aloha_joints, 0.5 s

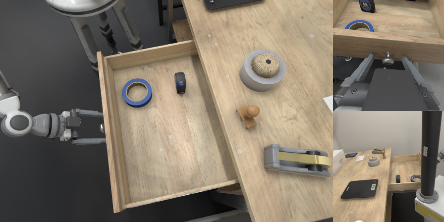R joints -4 92 57 60 -19 60 -103, 428 426 55, -52 52 -68, 71 71 0, 80. Torso joints 233. Camera 462 718 716, -28 -21 -94, -55 84 -3
[-0.074, 1.603, 0.992, 1.048, -0.334, 1.041, -1.802, 1.00, 0.233]

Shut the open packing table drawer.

[-0.203, 1.661, 1.055, 1.127, -0.305, 0.872, -1.722, 1.00, 0.232]
